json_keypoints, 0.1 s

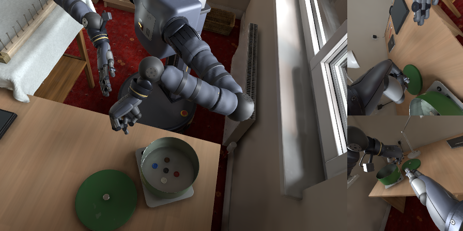R 322 208 165, -55 64 -54, 79 61 -8, 29, tips 55 104 75, 27 143 97, 4 153 102, -18 145 97, -40 121 87. L 424 422 162, 10 54 -84, -91 39 14, 0, tips 21 -44 80, 17 -48 125, 6 -44 74, -10 -40 66, -22 -39 60. Camera 569 758 842, -38 -39 -84, -83 53 14
{"right": {"points": [388.0, 131.6, 229.3, 302.8, 193.3, 166.5, 341.6, 223.4, 162.8], "thumb": [55.5, 103.8, 74.5], "index": [26.6, 142.9, 97.0], "middle": [4.4, 153.2, 102.0], "ring": [-17.5, 144.7, 97.3], "little": [-39.7, 121.5, 87.2]}, "left": {"points": [411.6, 357.6, 261.8, 414.9, 426.2, 163.0, 433.1, 418.4, 160.2], "thumb": [21.3, -44.0, 80.4], "index": [17.5, -48.3, 124.7], "middle": [6.0, -43.8, 74.4], "ring": [-10.2, -39.7, 65.7], "little": [-22.1, -38.6, 59.9]}}

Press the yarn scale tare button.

{"right": {"points": [387.9, 131.9, 229.3, 302.8, 193.7, 166.5, 341.4, 223.6, 162.8], "thumb": [56.0, 103.9, 74.4], "index": [26.7, 143.2, 97.1], "middle": [4.1, 153.7, 101.8], "ring": [-17.4, 144.4, 97.2], "little": [-39.6, 123.3, 84.4]}, "left": {"points": [412.5, 357.0, 265.1, 416.0, 425.5, 166.2, 434.2, 417.7, 163.5], "thumb": [21.1, -43.7, 80.2], "index": [16.6, -49.2, 124.6], "middle": [5.8, -43.2, 73.9], "ring": [-10.2, -39.8, 65.6], "little": [-22.0, -38.6, 59.8]}}
